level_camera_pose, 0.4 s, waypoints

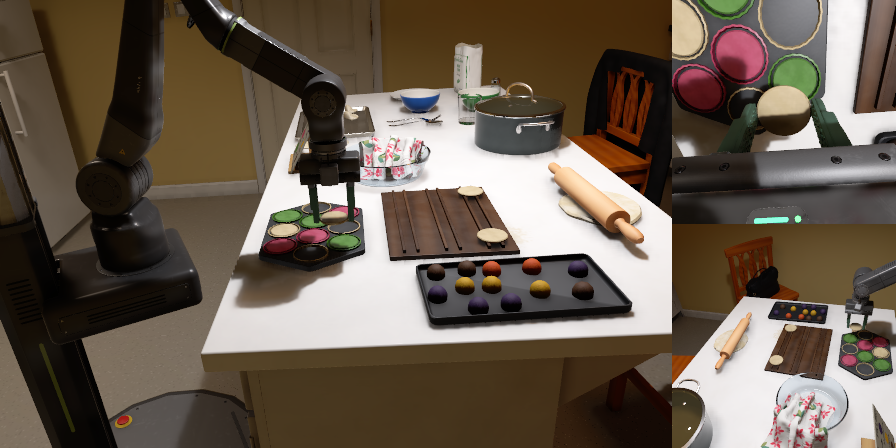R -35 422 948, 0 100 0, 100 0 -2, 56. Base. Camera 503, -3 42 91, 100 7 0
R491605487500600500600500498056 B500500500

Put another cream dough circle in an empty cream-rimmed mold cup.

R479612481500600500600500498055
